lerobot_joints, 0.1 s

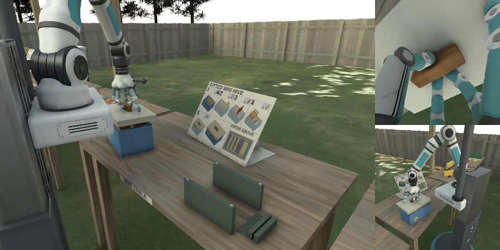R joints -55 19 126 0 35 -129, 302 342 194, 0 0 -100, -100 -7 0, 19, tips 0 -19 147, 89 -29 145, 10 13 146, -10 14 146, -89 -29 145. Torso joints 814. Base. Camera 57 -781 529, 42 83 -37, 89 -46 -1
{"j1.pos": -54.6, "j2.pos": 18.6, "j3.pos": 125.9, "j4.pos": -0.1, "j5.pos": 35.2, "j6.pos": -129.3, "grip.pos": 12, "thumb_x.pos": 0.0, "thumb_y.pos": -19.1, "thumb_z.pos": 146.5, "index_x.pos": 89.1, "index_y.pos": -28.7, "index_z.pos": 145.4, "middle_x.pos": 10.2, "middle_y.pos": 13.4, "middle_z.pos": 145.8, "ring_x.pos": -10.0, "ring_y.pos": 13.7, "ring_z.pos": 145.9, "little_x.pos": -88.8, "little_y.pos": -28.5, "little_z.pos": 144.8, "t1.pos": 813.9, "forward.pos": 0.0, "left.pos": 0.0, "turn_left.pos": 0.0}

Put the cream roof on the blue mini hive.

{"j1.pos": -55.1, "j2.pos": 18.1, "j3.pos": 127.4, "j4.pos": 0.2, "j5.pos": 34.5, "j6.pos": -129.6, "grip.pos": 3, "thumb_x.pos": 0.0, "thumb_y.pos": -4.2, "thumb_z.pos": 138.5, "index_x.pos": 88.8, "index_y.pos": -28.5, "index_z.pos": 145.5, "middle_x.pos": 13.2, "middle_y.pos": 3.4, "middle_z.pos": 142.8, "ring_x.pos": -13.0, "ring_y.pos": 2.7, "ring_z.pos": 141.9, "little_x.pos": -88.9, "little_y.pos": -28.4, "little_z.pos": 144.7, "t1.pos": 814.0, "forward.pos": 0.0, "left.pos": 0.0, "turn_left.pos": 0.0}
